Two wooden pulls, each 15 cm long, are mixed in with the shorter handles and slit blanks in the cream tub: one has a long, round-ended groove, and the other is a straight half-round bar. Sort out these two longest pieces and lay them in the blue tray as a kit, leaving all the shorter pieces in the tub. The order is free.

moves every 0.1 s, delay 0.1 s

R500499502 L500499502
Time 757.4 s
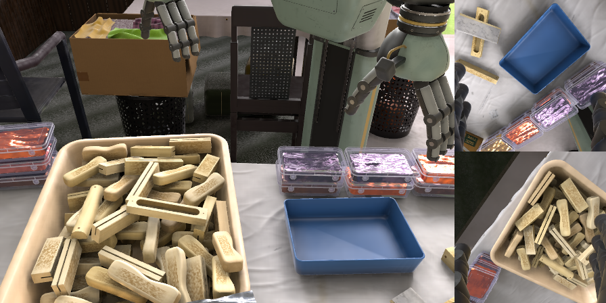C535 R466575458499600500566500425126t500425645i523574647m500574647r477574647e468500533 L562581384500600501434499575126t500576645i523426647m500426647r477426647e616485436

R500501502 L500501502
R500507502e501509498 L500506501e497508498
R501515502e501517498 L500514501e497517499
R500522501e500523498 L500521501e498522499
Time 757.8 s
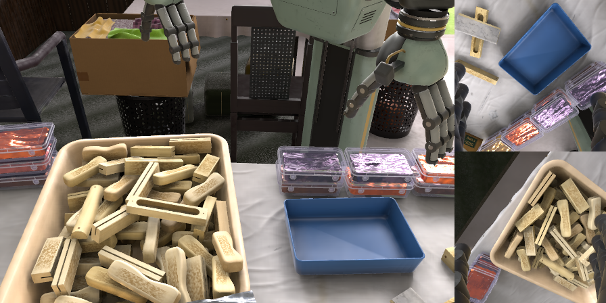C535 R466577459499600500566500425126t500425645i523574647m500574647r477574647e467502533 L563584384500600501434499575126t500576645i523426647m500426647r477426647e616486436

R500526501e499525498 L500525501e498523497
R500525502e499524498 L500524502e498523497
R500521502e500522498 L500521502e498522498
R500518502e501521498 L500518502e498521499
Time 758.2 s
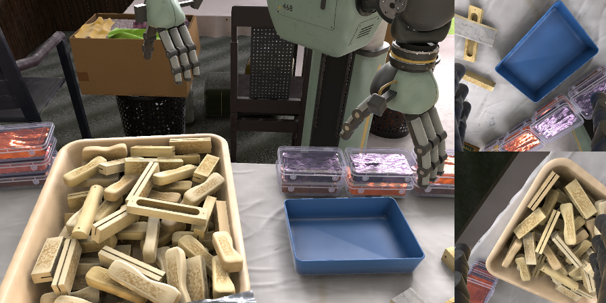C535 R466588458499600500566500425126t500425645i523574647m500574647r477574647e467512533 L562594384500600501434499575126t500576645i523426647m500426647r477426647e616496435

R501518502e501521498 L501518502e498521499
R501519502e501521498 L500518502e498521499
R500519501e501521498 L500518501e497521499
R500519501e501521498 L500518501e497521499
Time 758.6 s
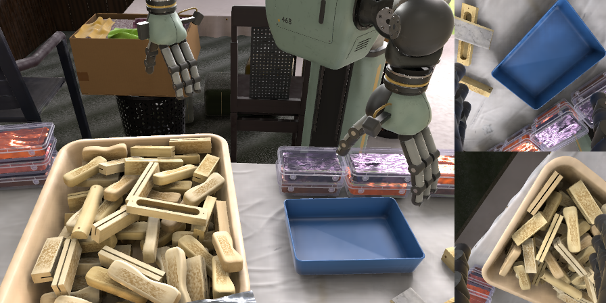C535 R466597458499600500566500425126t500425645i523574647m500574647r477574647e467520533 L562603384500600501434499575126t500576645i523426647m500426647r477426647e616505435

R500515502e503519498 L500515502e497519501
R500508502e504513498 L500509502e497514501
hold
hold
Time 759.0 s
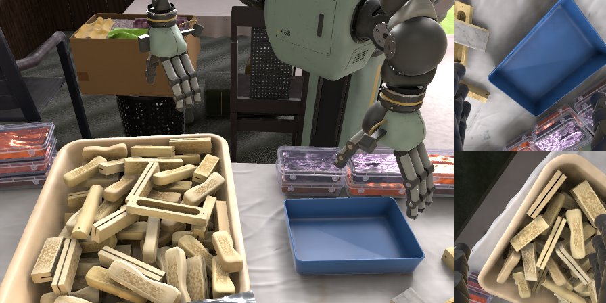C535 R466602458499600500566500425126t500425645i523574647m500574647r477574647e468528533 L562609384500600501434499575126t500576645i523426647m500426647r477426647e616512436

hold
hold
L500499501
R497499508e498497506 L501499502500497503500t500496500i500504500m500504500r500504500e510507495
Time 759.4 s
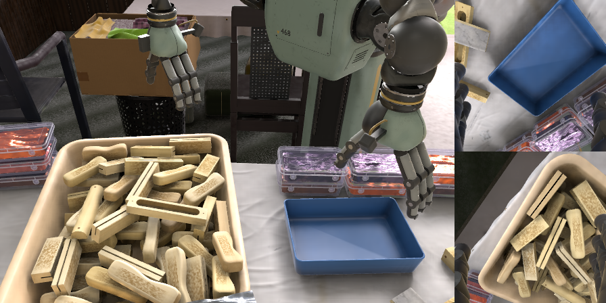C535 R466602458499600500566500425126t500425645i523574647m500574647r477574647e468528533 L562609384500600501434499575126t500576645i523426647m500426647r477426647e616512436

R491497520e494490519 L502499503500491508500t500493500i500507500m500507500r500507500e529518491
R486495532e493483532 L504499505500486511500t500490500i500510500m500510500r500510500
R483494541e495478539 L503498505500485512500t500490500i500510500m500510500r500510500
R480494544e497478542 L501498504501486512500t500491500i500510500m500510500r500510500
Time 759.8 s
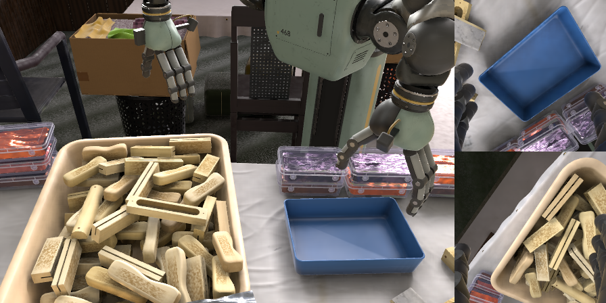C535 R462601468499600500566500425126t500425645i523574647m500574647r477574647e466523541 L563609385488599501424491564115t500568645i523435647m500435647r477435647e627518434

R478494545e494485541 L500499504502486512500t500492500i500511500m500511500r500511500
R480495543e491494538 L500500503503486511500t500494500i500511500m500511500r500511500
R480495542e491497537 L499500503504485511500t500494500i500511500m500511500r500511500
R482495539 L498500504504485511500t500493500i500511500m500511500r500511500
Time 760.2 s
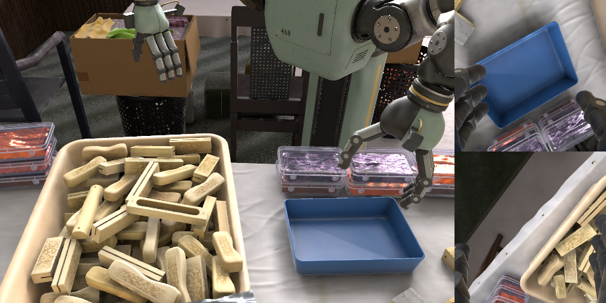C535 R453599487499600499566500425126t500425645i523574647m500574647r477574647e463516560 L562608386471596500415474546094t500559646i523448647m500448647r477448647e642528433

R484495535 L498499504504485511500t500492499i500511500m500511500r500511500
R489496525 L497499503504485511500t500491499i500512500m500512500r500512500
R495498512 L495500503505486511500t500491500i500505500m500505500r500505500
L494500502506486511500t500490500i500505500m500505500r500505500
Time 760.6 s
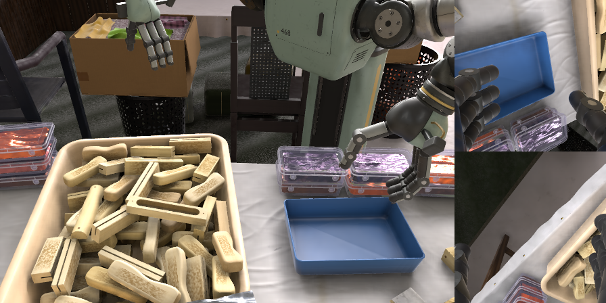C535 R447597499499600499566500425126t500425645i523574647m500574647r477574647e460516573 L561608387456590497413457524072t500551645i523461647m500461647r477461647e654541433

L493500502507486510500t500490500i500503500m500503500r500503500
L491500503507486510500t500490500
L490499503507486510500t500498500i500504500m500504500r500504500
L488499503508486510500t500487498i500509499m500509499r500509499
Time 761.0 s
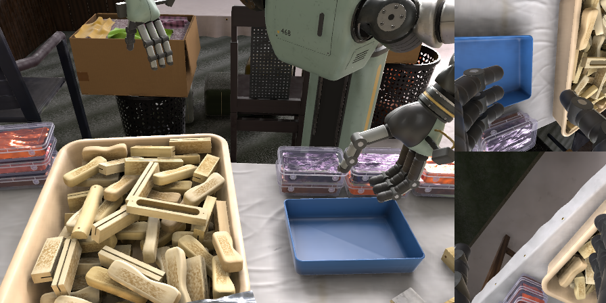C535 R447597499499600500566500425126t500425645i523574647m500574647r477574647e460516573 L556608388443582496418443501059t500540645i523464647m500464647r477464647e660553433

L486500502508485509500t500498500i500501500m500501500r500501500
L484500502508486509500t500494499i500501499m500501499r500501499
L483500501509486509500t500501500i500496500m500496500r500496500
L480499501509486508500t500501500
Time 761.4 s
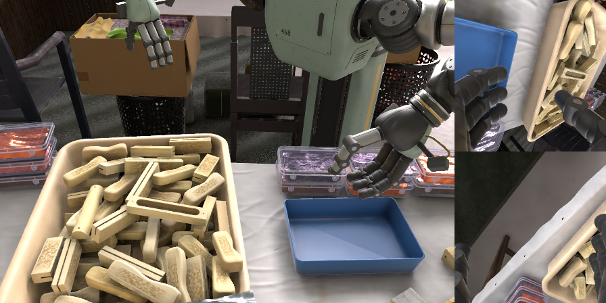C535 R447597499499600500566500425126t500425645i523574647m500574647r477574647e460516573 L550608388434575492429434476050t500535645i523468646m500468646r477468646e662557434

L477499501510486508500
L474499501510486507500
L473500500510485506500
L469500500510485506500
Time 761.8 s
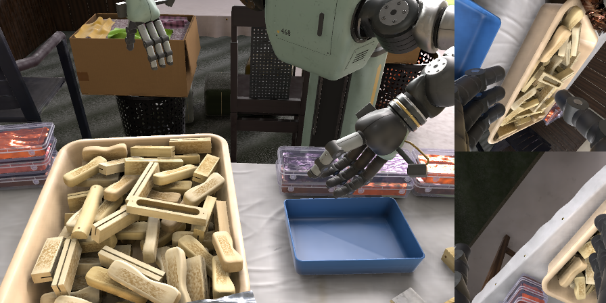C535 R447597499499600500566500425126t500425645i523574647m500574647r477574647e460516573 L539608388428569488444433451053t500536645i523465646m500465646r477465646e660564429

L465500499510485505500
L461500498510484504500
L458501498510484503500e443551469
L453500498509484502500e435537472
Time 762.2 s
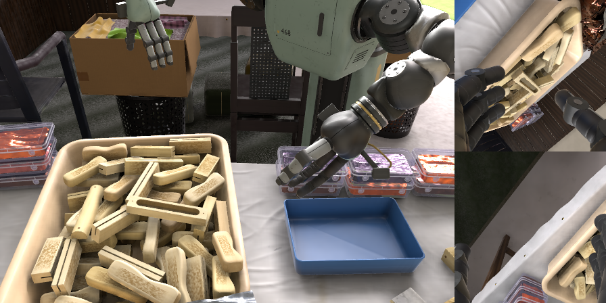C535 R447597499499600500566500425126t500425645i523574647m500574647r477574647e460516573 L523609386427566482462439430053t500536645i523465646m500465646r477465646e647582418

L449499498508484500500e431517475
L446499498508483499500e432499479
L447499498508483499500e437487485
L447499499507483499500e440480489
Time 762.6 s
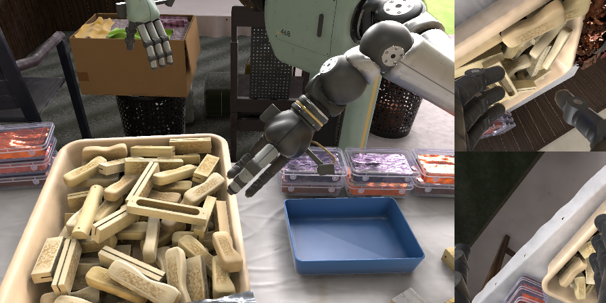C535 R447597499499600500566500425126t500425645i523574647m500574647r477574647e460516573 L501609384432569474481449416053t500536645i523465646m500465646r477465646e619591407

L448499499507482500500e442474494
L451499499507482500500e445472498
L453499500507482501500e444476504
L455500501507482501500e442484509
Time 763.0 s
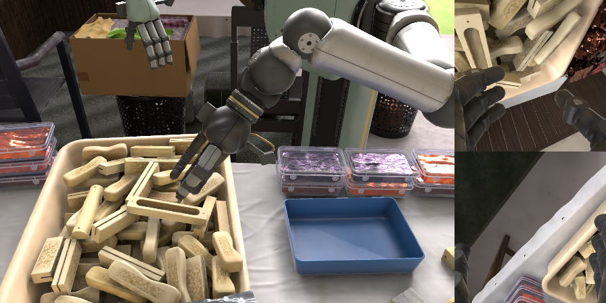C535 R447597499499600500566500425126t500425645i523574647m500574647r477574647e460516573 L479609383441573465504460409053t500536645i523465646m500465646r477465646e594580405

L457500502507482501500
L459500504507483501500
L461501506507483501500
L464500507507482501500
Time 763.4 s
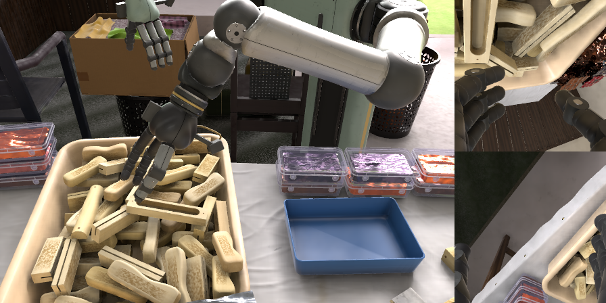C535 R446597499499600500566500425126t500425645i523574647m500574647r477574647e460516573 L460609384450576459529470409053t500536645i523465646m500465646r477465646e569574410

L467500508506482502500
L470500511506482502500
L473500513507482502500
L477500515507483501500
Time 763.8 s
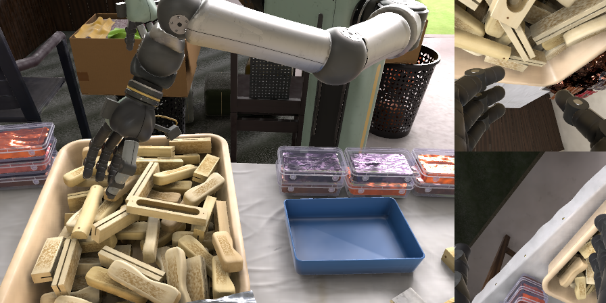C535 R446597499499600500566500425126t500425645i523574647m500574647r477574647e460516573 L446610388460580455553480417053t500536645i523465646m500465646r477465646e548569422

L481500517507483501500
L486500517506485501500
L492499514505488501500
L495499511504490501500e476488542
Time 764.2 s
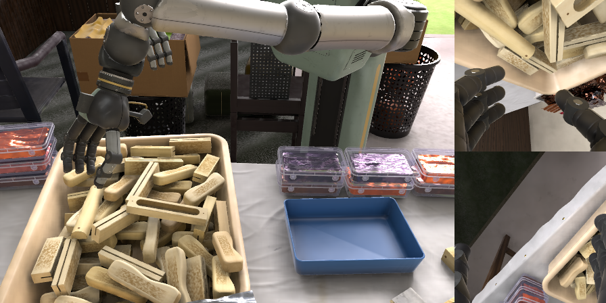C535 R446597499499600500566500425126t500425645i523574647m500574647r477574647e460516573 L437610395470584456571489430053t500536645i523465646m500465646r477465646e531562441

L496499510503491501500e481488539
L497504513503491500500e490494523
L498507514504489499500e497502506
L497507513505488499500e499507499
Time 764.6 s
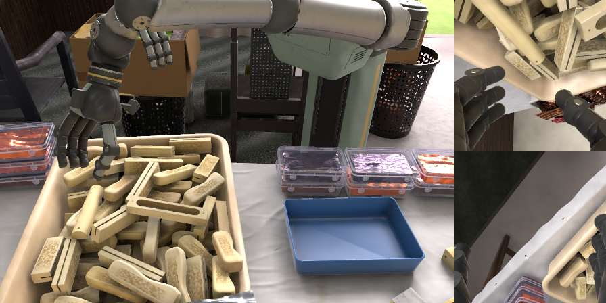C535 R446597499499600500566500425126t500425645i523574647m500574647r477574647e460516573 L434611400475587456580493441053t500536645i523465646m500465646r477465646e523557456

L495509515505487500500e497512500
L492514518504485500500e494522502
L492520516504486500500e494531501
L495526511503489500500e495536500
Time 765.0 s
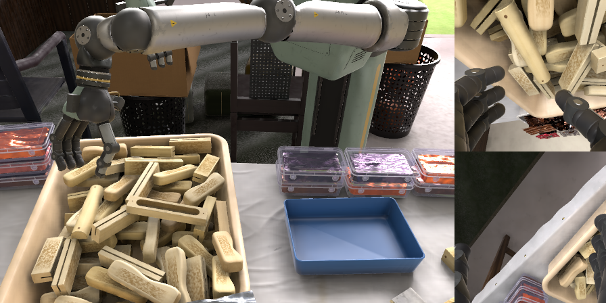C535 R446597499499600500566500425126t500425645i523574647m500574647r477574647e460516573 L431616407485590459591496458053t500536645i523465646m500465646r477465646e522562457

L499522504501494500500e497530499
L501511502e499518499
Le500505500
hold
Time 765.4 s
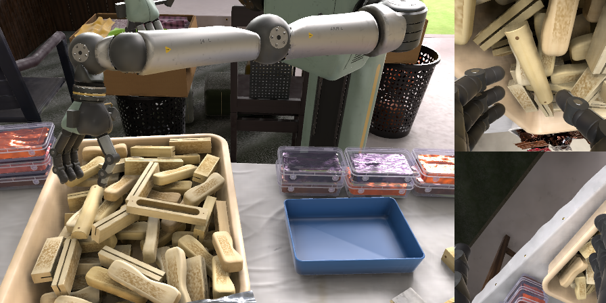C535 R446597499499600500566500425126t500425645i523574647m500574647r477574647e460516573 L429624408489591460594496465053t500536645i523465646m500465646r477465646e521573456

hold
hold
L503499500
R502499500
hold
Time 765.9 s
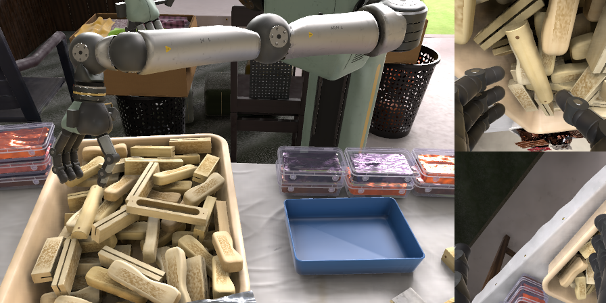C535 R446597499499600500566500425126t500425645i523574647m500574647r477574647e460516573 L429624408489591460594496465053t500536645i523465646m500465646r477465646e521573456

hold
L503501501
R502499500 L502512499e500513499
L500524498e499524499
L500529497501500500500e499523502
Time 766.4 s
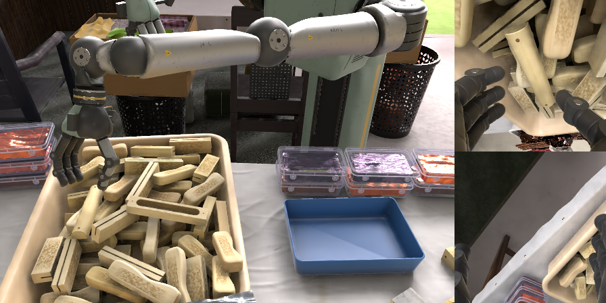C535 R447597499499600500566500425126t500425645i523574647m500574647r477574647e460516573 L429627408489591460594496465053t500536645i523465646m500465646r477465646e521575456

L500525497e498515504
L501519498
L502513498
L503506499
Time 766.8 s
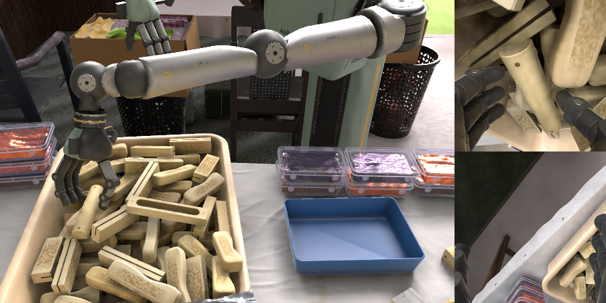C535 R447597499499600500566500425126t500425645i523574647m500574647r477574647e460516573 L427638406489591461594496465053t500536645i523465646m500465646r477465646e520582458

L504501500
Lt500497500i500503500m500503500r500503500
Lt500493500i500507500m500507500r500507500
Lt500490500i500510500m500510500r500510500
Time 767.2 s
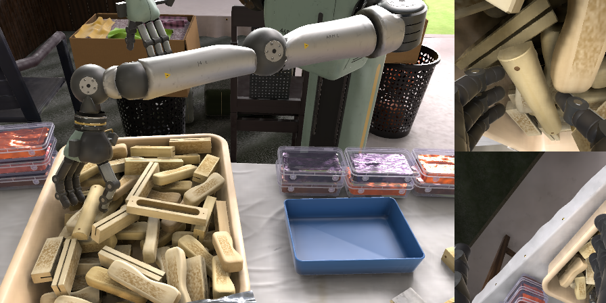C535 R447597499499600500566500425126t500425645i523574647m500574647r477574647e460516573 L427638406489591460594496465052t500536645i523466646m500466646r477466646e520581459

Lt500488500i500512500m500512500r500512500
R501499500 Lt500488500i500503500m500510500r500510500
Lt500495500i500499500m500505500r500505500
Lt500495500m500503500r500503500
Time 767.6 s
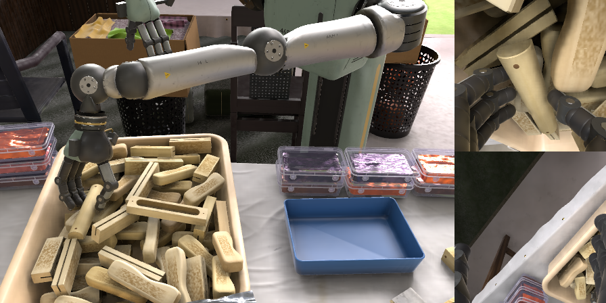C535 R447597499499600500566500425126t500425645i523574647m500574647r477574647e460516573 L427638406489591460594496465031t500527645i523472647m500479647r477479647e520581459

Lt500495500
Lt500497500i500501499m500500501r500499500
Lt500495498i500504499m500502499r500502499
Lt500491497i500507499m500505499r500504499
Lt500487495i500508498m500507497r500506498
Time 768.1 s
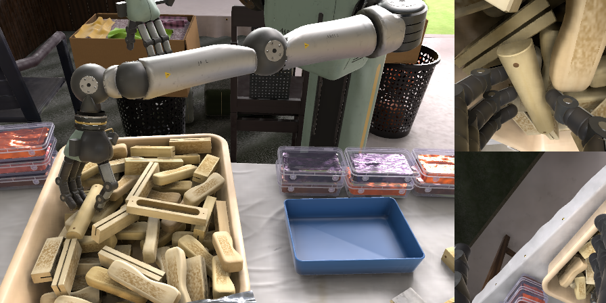C535 R447597499499600500566500425126t500425645i523574647m500574647r477574647e460516573 L428638406489591460594496465028t500525645i523471647m500479647r477480646e520581459

Lt500489497
Lt500490497i500508498m500508497r500504499
Li500507499m500509498
hold
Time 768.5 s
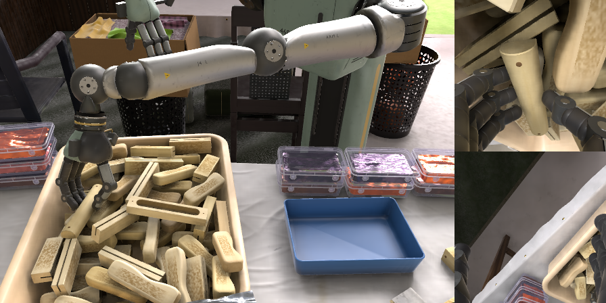C535 R446597499499600500566500425126t500425645i523574647m500574647r477574647e460516573 L427638406489591460594496465024t500521643i523473646m500479646r477485645e520581459

hold
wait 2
L504498500e502506497
L504494500e502506496
L504490501t500493499i500505499e502504496
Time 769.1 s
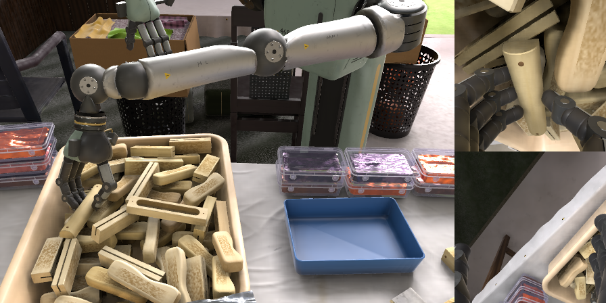C535 R447597499499600500566500425126t500425645i523574647m500574647r477574647e460516573 L427638406489591460594497465023t500521643i523475646m500480647r477487644e520582458

L504487501t500495500i500503500e501500498
L504485501m500509498r500500501e500498500
L503485502t500504502i500502501m500496501r500494502e500495500
L503491502e500495499
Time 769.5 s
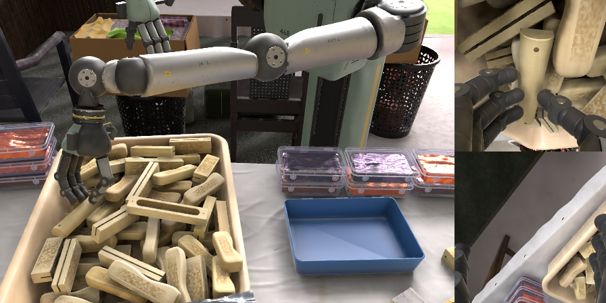C535 R447597499499600500566500425126t500425645i523574647m500574647r477574647e460516574 L427633406488591460594497465011t500516643i523479646m500487645r477487645e520583457

hold
Li500501500
hold
hold
